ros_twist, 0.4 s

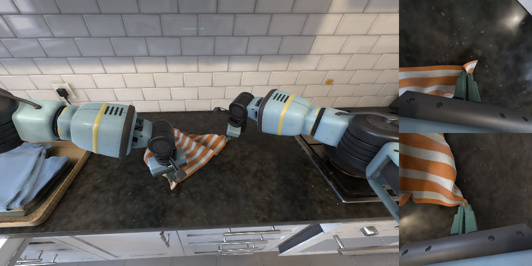R 633 -137 948, 29 4 -96, 93 -26 27, 3. L 432 101 929, 1 -1 -100, -41 91 -1, 3. Base. Head 0 42. Camera 145 0 1409, 74 0 -67, 0 -100 0

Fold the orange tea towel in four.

right_twist: {linear: {x: -0.006, y: -0.015, z: 0.072}, angular: {x: 0.04, y: 0.00, z: -0.10}}
right_gripper: {position: 0.000}
left_twist: {linear: {x: 0.031, y: 0.045, z: 0.081}, angular: {x: 0.00, y: -0.15, z: -0.34}}
left_gripper: {position: 0.000}
cmd_vel: {linear: {x: 0.000, y: 0.000}, angular: {z: 0.000}}
head: {pan: 0.00, tilt: 0.00}
